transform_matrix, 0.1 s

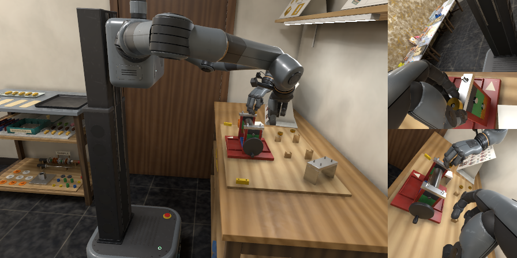R 570 -212 987, 1 1 -100, 26 97 1, 28, tips 18 16 108, 27 77 109, 6 44 75, -13 40 66. L 565 115 926, 0 -1 -100, 71 71 0, 22, tips 23 -27 123, 25 -65 124, 6 -65 124, -14 -42 57. Base. Camera 334 -1068 1283, -4 93 -37, 100 6 4
right matrix: -0.967 0.255 0.005 0.570 0.255 0.967 0.006 -0.212 -0.004 0.007 -1.000 0.987; gripper: 0.028; thumb: 0.018 0.016 0.108; index: 0.027 0.077 0.109; middle: 0.006 0.044 0.075; ring: -0.013 0.040 0.066
left matrix: -0.705 0.709 0.002 0.565 0.709 0.705 -0.007 0.115 -0.007 -0.004 -1.000 0.926; gripper: 0.022; thumb: 0.023 -0.027 0.123; index: 0.025 -0.065 0.124; middle: 0.006 -0.065 0.124; ring: -0.014 -0.042 0.057
base: 0.000 0.000 0.000

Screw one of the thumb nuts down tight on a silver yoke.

right matrix: -0.967 0.255 0.005 0.570 0.255 0.967 0.005 -0.212 -0.004 0.007 -1.000 0.987; thumb: 0.017 0.017 0.108; index: 0.026 0.076 0.109; ring: -0.013 0.040 0.067
left matrix: -0.886 0.464 0.004 0.565 0.464 0.886 -0.006 0.115 -0.007 -0.004 -1.000 0.925; gripper: 0.025; thumb: 0.022 -0.026 0.123; index: 0.025 -0.068 0.124; middle: 0.006 -0.067 0.124; ring: -0.013 -0.043 0.057
